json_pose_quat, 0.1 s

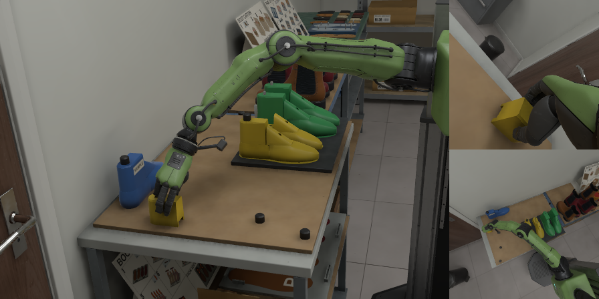R 559 -645 60, 4 -34 -94, 99 12 0, 34, tips 15 22 124, 23 71 126, 6 71 125, -10 41 58. Base. Camera 1589 33 746, -82 -41 -41, -42 91 -7
{"arm": {"position": [0.559, -0.645, 0.060], "rotation": [0.131, 0.652, 0.738, -0.116], "gripper": 0.034, "thumb": [0.015, 0.022, 0.124], "index": [0.023, 0.071, 0.126], "middle": [0.006, 0.071, 0.125], "ring": [-0.010, 0.041, 0.058]}, "base": [0.000, 0.000, 0.000]}

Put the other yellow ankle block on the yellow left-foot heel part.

{"arm": {"position": [0.559, -0.645, 0.072], "rotation": [0.132, 0.652, 0.738, -0.116], "gripper": 0.019, "thumb": [0.021, 0.067, 0.104], "index": [0.021, 0.046, 0.117], "middle": [0.005, 0.048, 0.115], "ring": [-0.010, 0.042, 0.057]}}
